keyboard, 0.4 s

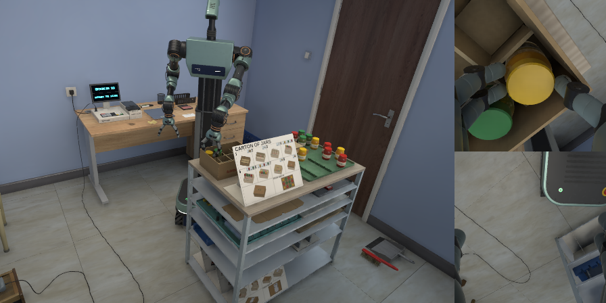R -368 950 2110, 1 100 0, 100 -1 5, 126, tips 0 -75 146, 12 74 147, -12 74 147. L -35 798 1574, -17 99 3, -97 -17 17, 46, tips 0 32 146, 12 -32 146, -12 -31 146. Base. Camera 1751, 4 45 89, 100 -9 0

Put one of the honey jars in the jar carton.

L> d2 r32 z10 thumb 0 6 -1 index 0 -5 0 middle 0 -5 0
